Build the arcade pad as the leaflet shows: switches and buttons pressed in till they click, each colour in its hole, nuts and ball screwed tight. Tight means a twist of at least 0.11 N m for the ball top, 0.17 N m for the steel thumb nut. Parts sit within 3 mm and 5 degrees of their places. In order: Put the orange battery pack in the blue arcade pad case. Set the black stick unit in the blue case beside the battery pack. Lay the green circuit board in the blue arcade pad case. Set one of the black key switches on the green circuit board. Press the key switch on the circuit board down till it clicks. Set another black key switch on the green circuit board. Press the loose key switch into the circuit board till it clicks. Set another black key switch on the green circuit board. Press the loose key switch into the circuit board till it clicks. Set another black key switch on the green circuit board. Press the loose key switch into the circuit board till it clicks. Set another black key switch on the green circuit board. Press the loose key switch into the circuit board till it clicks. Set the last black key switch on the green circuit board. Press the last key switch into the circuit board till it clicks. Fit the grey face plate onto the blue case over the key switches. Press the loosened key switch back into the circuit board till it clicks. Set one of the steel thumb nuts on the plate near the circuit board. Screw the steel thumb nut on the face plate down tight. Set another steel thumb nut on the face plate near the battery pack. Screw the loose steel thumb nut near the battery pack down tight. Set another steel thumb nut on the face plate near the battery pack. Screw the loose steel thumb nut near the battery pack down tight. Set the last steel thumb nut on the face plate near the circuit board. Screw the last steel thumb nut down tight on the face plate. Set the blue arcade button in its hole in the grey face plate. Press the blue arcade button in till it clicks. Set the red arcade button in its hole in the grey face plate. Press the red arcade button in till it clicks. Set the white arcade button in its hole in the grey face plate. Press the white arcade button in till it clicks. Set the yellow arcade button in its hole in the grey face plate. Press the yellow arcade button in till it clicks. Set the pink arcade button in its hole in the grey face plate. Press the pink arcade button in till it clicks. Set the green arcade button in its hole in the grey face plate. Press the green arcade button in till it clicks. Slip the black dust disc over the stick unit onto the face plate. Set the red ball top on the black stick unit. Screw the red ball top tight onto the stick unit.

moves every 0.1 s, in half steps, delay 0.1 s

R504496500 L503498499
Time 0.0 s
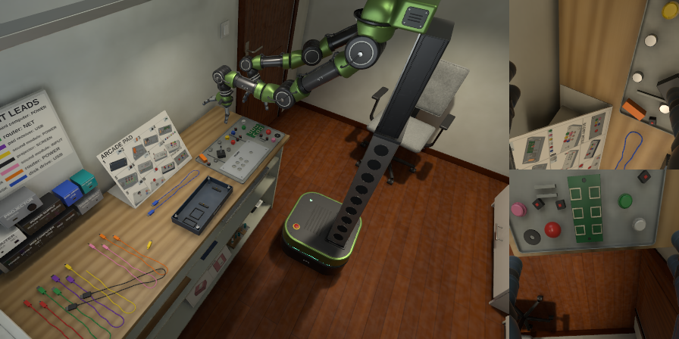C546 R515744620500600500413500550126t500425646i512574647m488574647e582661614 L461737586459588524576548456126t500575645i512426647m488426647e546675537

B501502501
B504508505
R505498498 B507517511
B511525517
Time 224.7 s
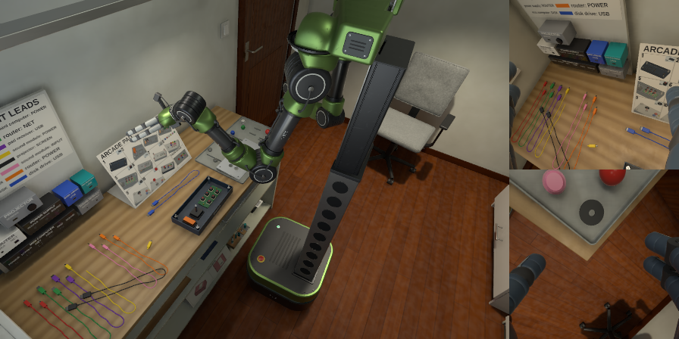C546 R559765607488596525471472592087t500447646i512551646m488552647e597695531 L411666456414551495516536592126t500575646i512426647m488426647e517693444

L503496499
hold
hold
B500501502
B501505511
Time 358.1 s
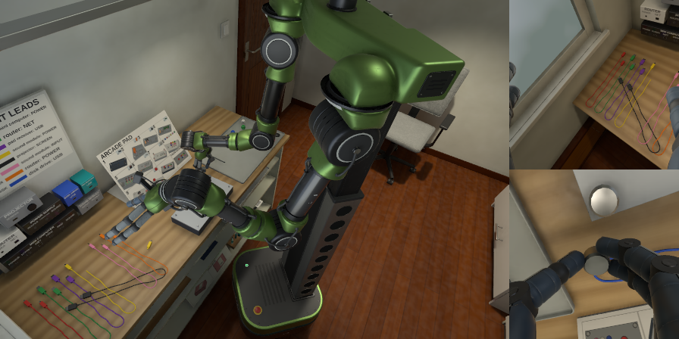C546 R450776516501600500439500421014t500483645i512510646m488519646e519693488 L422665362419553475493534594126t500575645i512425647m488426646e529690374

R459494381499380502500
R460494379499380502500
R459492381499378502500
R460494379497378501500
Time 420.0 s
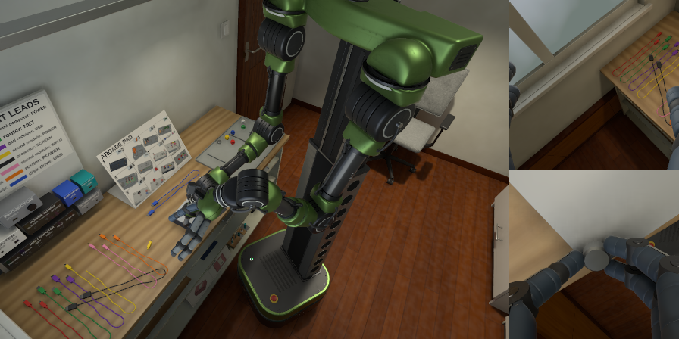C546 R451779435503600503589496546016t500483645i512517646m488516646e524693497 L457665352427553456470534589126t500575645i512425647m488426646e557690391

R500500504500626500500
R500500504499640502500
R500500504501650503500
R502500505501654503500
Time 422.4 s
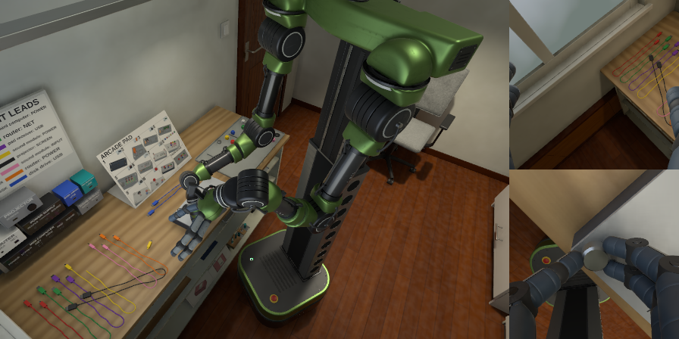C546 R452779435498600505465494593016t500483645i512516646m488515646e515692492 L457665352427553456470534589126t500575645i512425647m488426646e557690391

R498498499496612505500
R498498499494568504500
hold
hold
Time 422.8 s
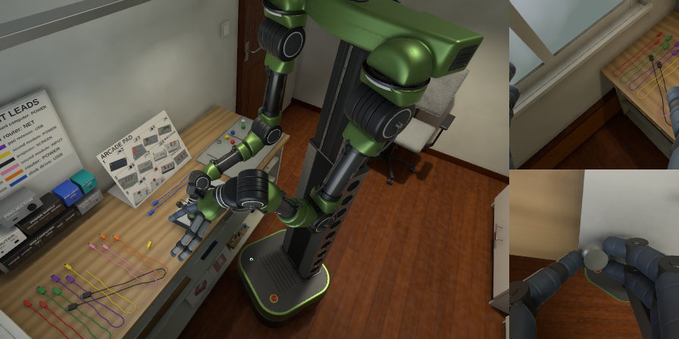C546 R452779435501600505529495595016t500483645i512516646m488515646e523693497 L457665352427553456470534589126t500575645i512425647m488426646e557690391

hold
hold
R501498503496488500500t500508497i500493497m500494498
R500498504493468501500t500503499i500497499m500498499
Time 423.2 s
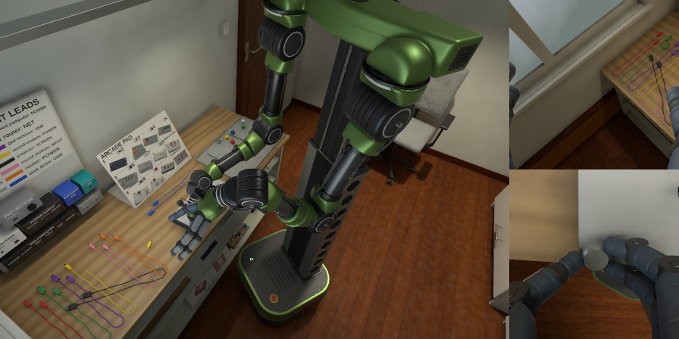C546 R452779435500600504534496594016t500483645i512516646m488515646e523693497 L457665353427553456470534589126t500575645i512425647m488426646e557690391

R502498505492430498500t500499500i500501500m500501500
R501498503496394500500t500498500i500502500m500502500
R502498501496368498500t500498500i500503500m500503500
R503498499498354499500t500497500i500504500m500504500
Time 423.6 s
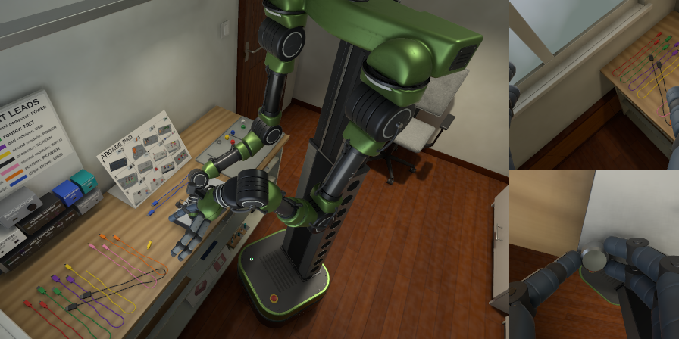C546 R452779435500600501505499600020t500480646i512517646m488516646e521693496 L457665352427553456470534589126t500575645i512425647m488426646e557690391

R503496499499350497500i500504500m500504500
R502496501499350497500t500498500
R502496501499350497500m500503500
R502496501501350498500i500501500
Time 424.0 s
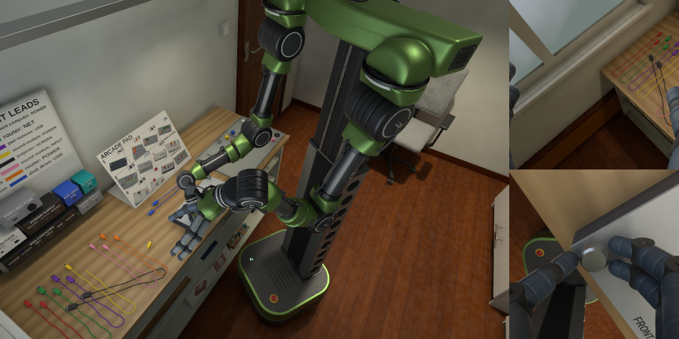C546 R452780435498600500432499574026t500477646i512521646m488520646e510691489 L457665353427553456470534589126t500575645i512425647m488426646e557690391

R504496502502350496500
R504496502504350497500
R504496502504350497500
R502496501503348499500
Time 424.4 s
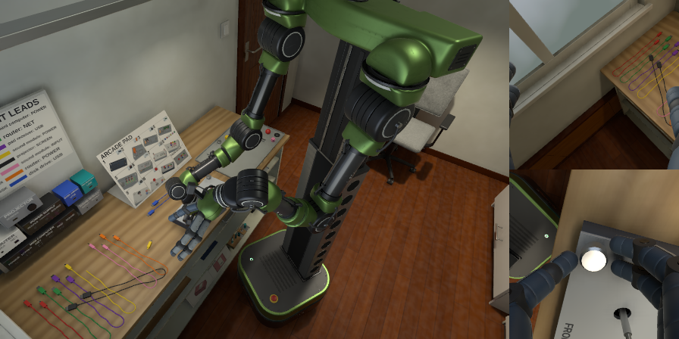C546 R452779435499600499400499501028t500477646i512522646m488522646e500688481 L457665353428553456470534589126t500575645i512425647m488426646e557690391

R502498501503348499500
R502498501503350499500
R504498502504350500500
R502498501504350502500
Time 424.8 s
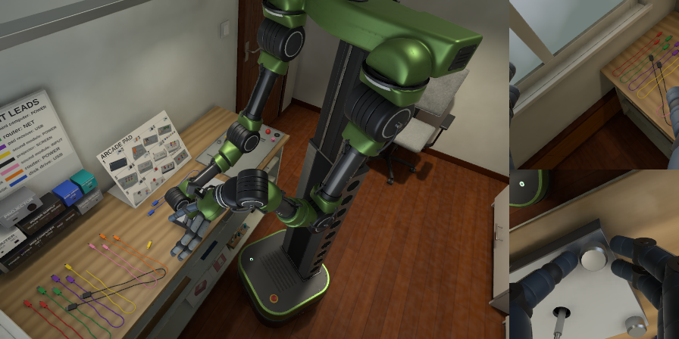C546 R452779435499600499431499428028t500477646i512522646m488522646e499686475 L457665352428553456470534589126t500575645i512425647m488426646e557690391

R501498503502350501500
R501498503502350501500
R503498504502350501500
R503498504502348501500
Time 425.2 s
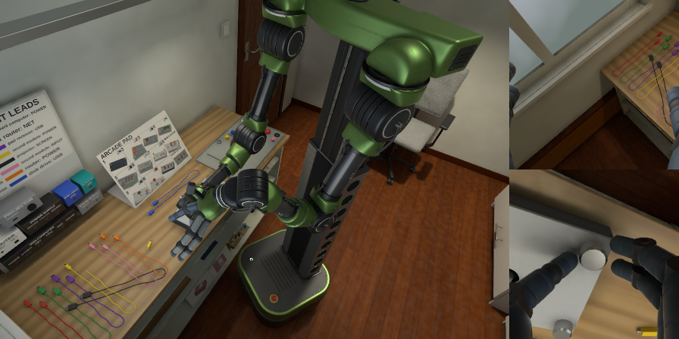C546 R452779435500600499505499400028t500477646i512522646m488522646e506688477 L457665352427553456470534589126t500575645i512425647m488426646e557690391

R501498503501348503500
R502498501501348503500
R502498501501350503500
R502498501499350502500
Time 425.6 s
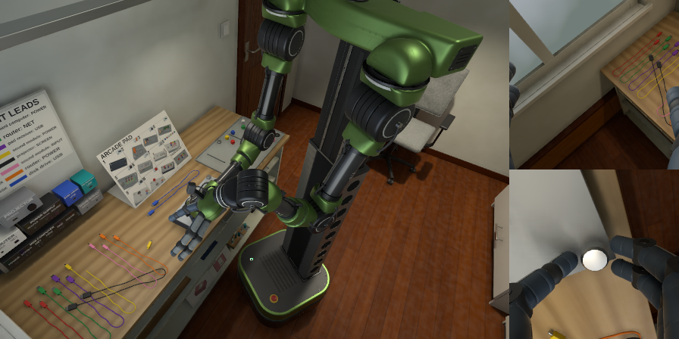C546 R452779435501600500577499436028t500477646i512522646m488522646e516692487 L457665352427553456470534589126t500575645i512425647m488426646e557690391

R502498501499356502500
R500498500496364503500
R500498500496376503500
R498498499496392503500
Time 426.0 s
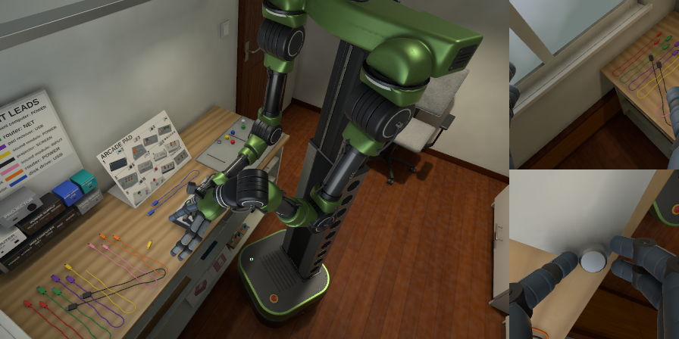C546 R452779435502600502599498510028t500477646i512522646m488522646e523693496 L457665353427553456470534589126t500575645i512425647m488426646e557690391

R496498498496424505500
hold
R498498499496482503500
hold
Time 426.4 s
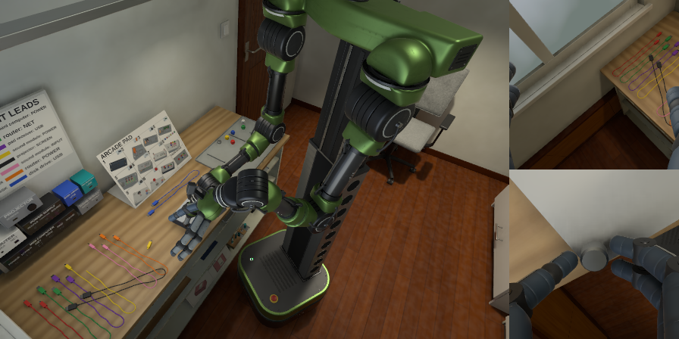C546 R452779435500600501584499554028t500477646i512522646m488522646e526693499 L457665353427553456470534589126t500575645i512425647m488426646e557690391

hold
hold
R501500503500502500500t500504499i500497500m500498500
R501498503500506500500t500506499i500496500m500496500
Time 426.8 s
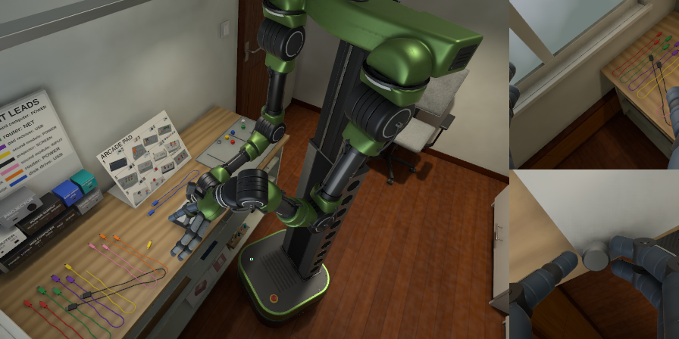C546 R452779435499600500582501557028t500477646i512522646m488522646e526693500 L457665352427553456470534589126t500575645i512425647m488426646e557690391

R502498501500512500500t500505500i500496500
R502498501500518500500t500504500i500496500m500496500
R504500502500530500500t500499500i500496500m500496500
R504500502500548500500t500504498i500498499m500498499
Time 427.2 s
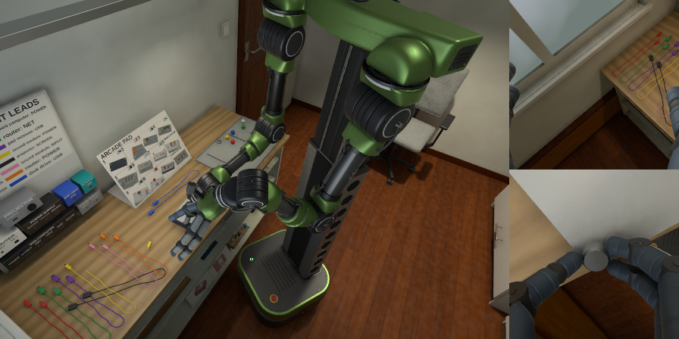C546 R452779435500600500585500553020t500481646i512518646m488519646e526693499 L457665353427553456470534589126t500575645i512425647m488426646e557690391

R504500502500574500500t500510496i500494498m500494498
R502498501500598500500t500517493i500491496m500491496
R501498503500622500500
R501498503500638500500m500492497
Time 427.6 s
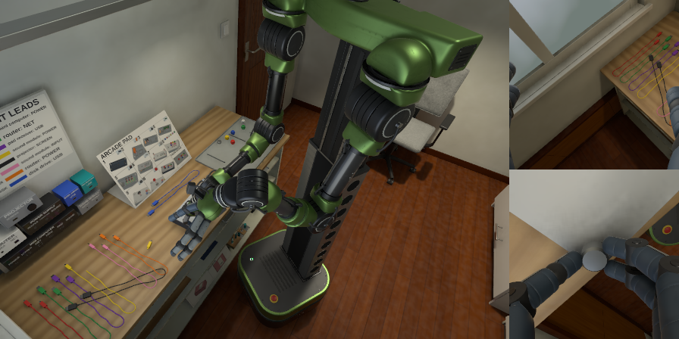C546 R452780435500600500597500522016t500482645i512515646m488515645e525693498 L457665353428553456470534589126t500575645i512425647m488426646e557690391

R501498503501650503500
R504498502501654503500
R504498502502656501500i500491497
R504498502503656499500
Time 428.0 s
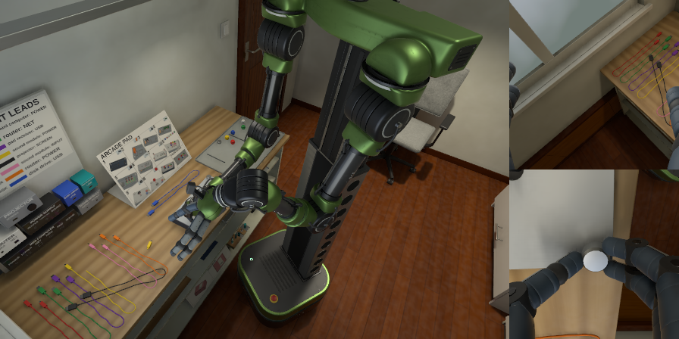C546 R452780435500600499586499448015t500483644i512515645m488515645e518692489 L457665353427553456470534589126t500575645i512425647m488426646e557690391

R504498502503656499500
R504496500503654499500
R503496499501654498500
R503496499502654496500
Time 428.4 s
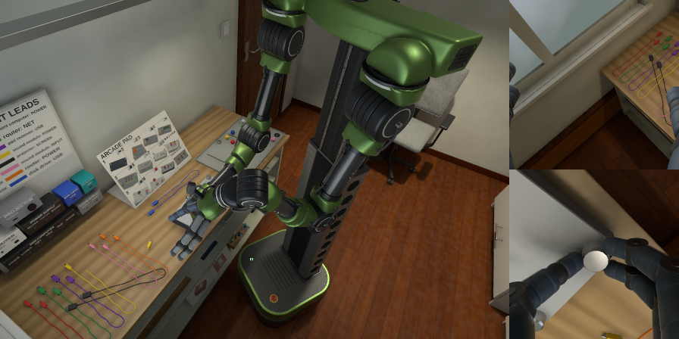C546 R452780436499600499518499402015t500483644i512515645m488515645e508689479 L457665353427553456470534589126t500575645i512425647m488426646e557690391

R503498499500656496500
R503498499499656497500
R503498499499656497500
R503496499497656496500
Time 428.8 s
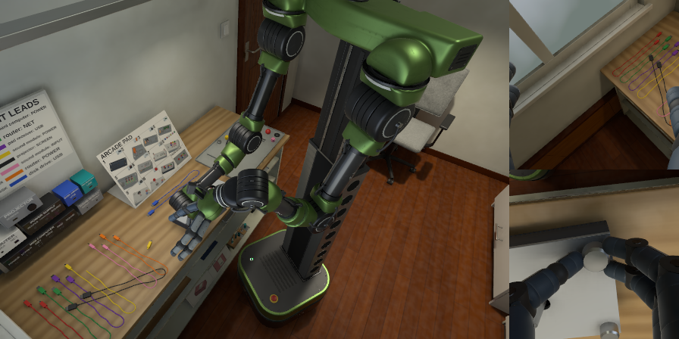C546 R452780436498600500439499421015t500483644i512515645m488515645e499686475 L457665353427553456470534589126t500575645i512425647m488426646e557690391

R501498498497656496500
R501498498496656498500
R501498498496656498500
R500498500496656498500
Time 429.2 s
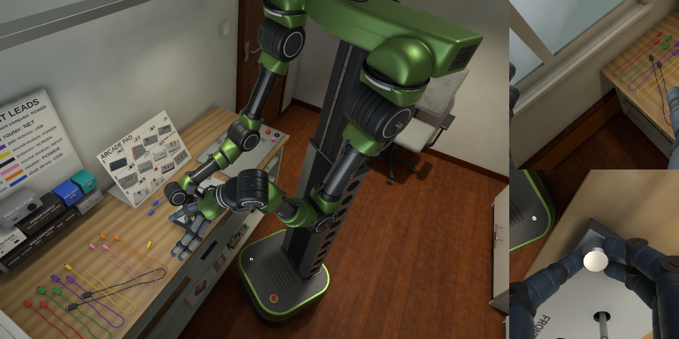C546 R452780435499600501400499492015t500483644i512515645m488515645e499687480 L457665352427553456470534589126t500575645i512425647m488426646e557690391

R500498500496656498500
R500498500496658500500
R500498500496658500500
R500498500496656503500
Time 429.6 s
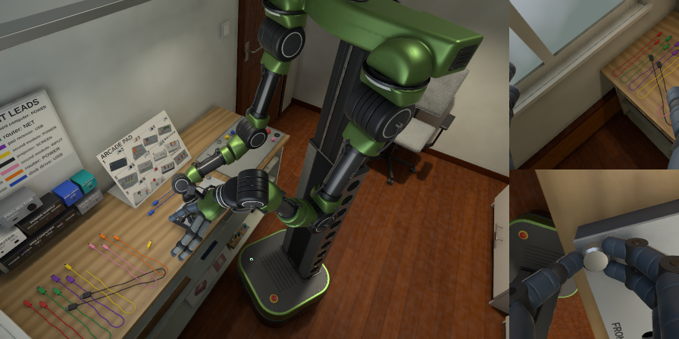C546 R452780435500600502428499569015t500483644i512515645m488515645e508691488 L457665352427553456470534589126t500575645i512425647m488426646e557690391

R499498502496654503500
R499498502496650503500
R500498500495616502500
R500498500495572502500
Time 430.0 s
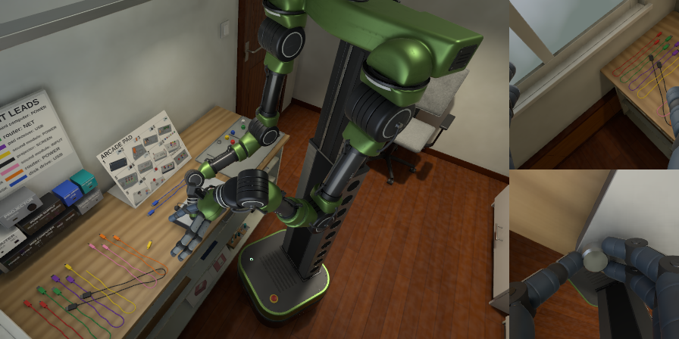C546 R452780435500600502503498600015t500483644i512515645m488515645e520693495 L457665352427553456470534589126t500575645i512425647m488426646e557690391

hold
hold
hold
hold
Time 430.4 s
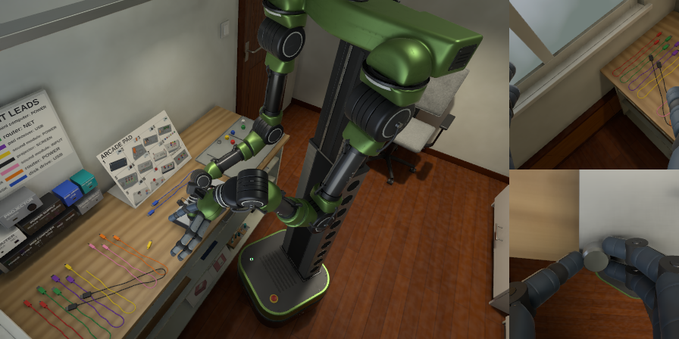C546 R452780435501600500533500594015t500483644i512515646m488515645e524693498 L457665353427553456470534589126t500575645i512425647m488426646e557690391

R501496503499488502500t500512496i500492497
R501496503499468502500t500506498i500496499m500496499
R503496504500430500500t500499500i500501500m500501500
R503496504500394500500t500499500i500502500m500502500
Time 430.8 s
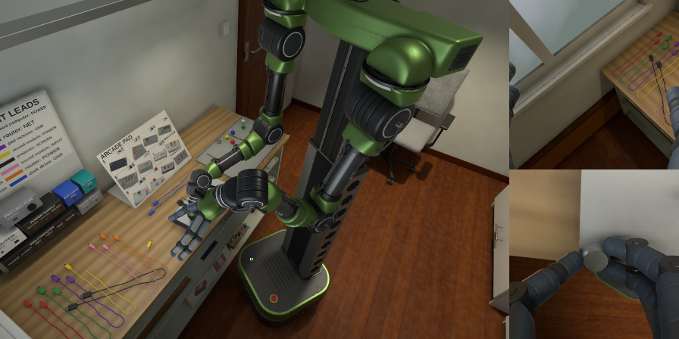C546 R452780435500600500529500596016t500483644i512516646m488515645e524693498 L457665352427553456470534589126t500575645i512425647m488426646e557690391

R502498501500368500500t500498500i500503500m500503500
R503498499498356499500m500503500
R503498499498352499500
R502496501499350497500t500500499
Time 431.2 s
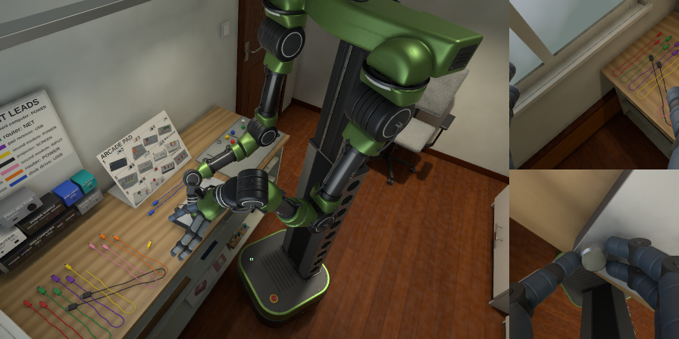C546 R452780435499600501467499594022t500479645i512518646m488518645e516692493 L457665353427553456470534589126t500575645i512425647m488426646e557690391

R502496501501350498500
R502496501501350498500
R504496502502350496500
R504496502504348497500
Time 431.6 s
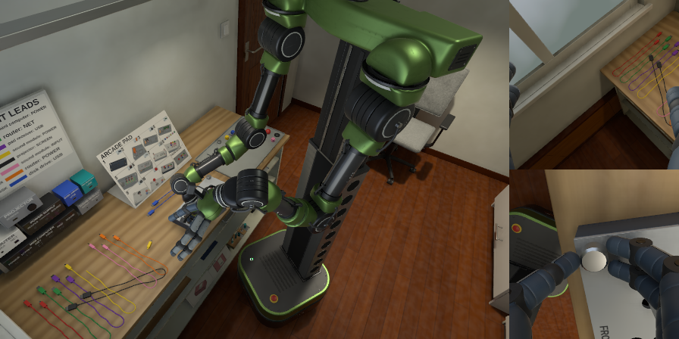C546 R452780435498600499409499541023t500479644i512519646m488519645e504689485 L457665353427553456470534589126t500575645i512425647m488426646e557690391

R502496501504348497500
R502498501503350499500
R502498501503350499500i500501500
R502498501503350499500
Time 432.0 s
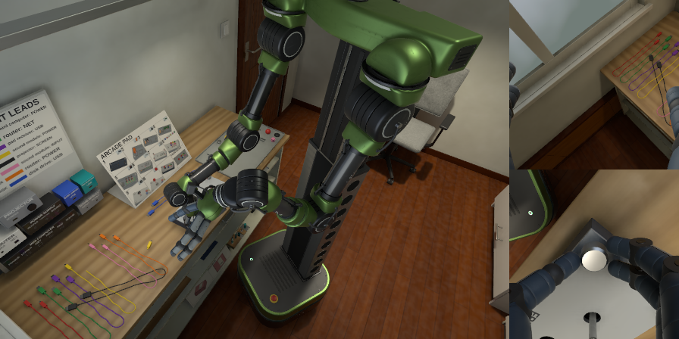C546 R452780435499600499408499461023t500479644i512519646m488519645e498686477 L457665352428553456470534589126t500575645i512425647m488426646e557690391

R501496503503350499500
R501496503502350501500
R501498503502350501500t500500501
R503498504502350501500
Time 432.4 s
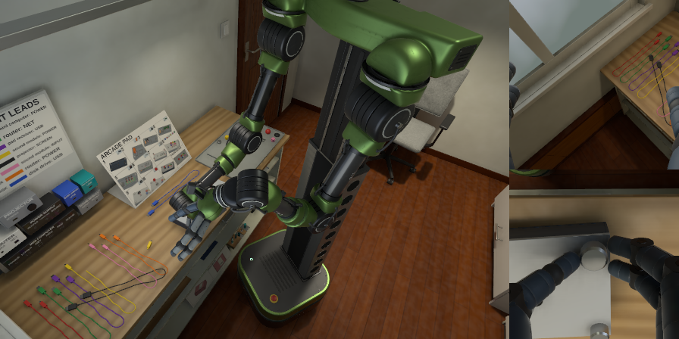C546 R452780435500600499465499406024t500479644i512520646m488519645e501687475 L457665352427553456470534589126t500575645i512425647m488426646e557690391

R504498502504350502500
R502498501502350501500t500501500
R501498503501348503500t500499500i500501500m500501500
R501498503501348503500
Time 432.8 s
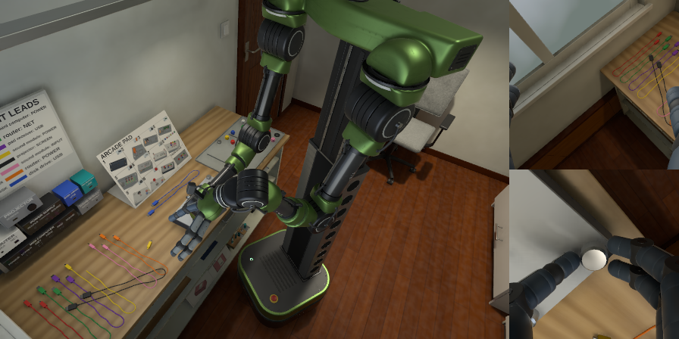C546 R452780435501600499545499411024t500479645i512520646m488519645e511690481 L457665352427553456470534589126t500575645i512425647m488426646e557690391

R501498503501348503500
R502498501499350502500i500501500m500502501
R502498501499356502500t500499500i500502500
R502498501496364503500m500502501
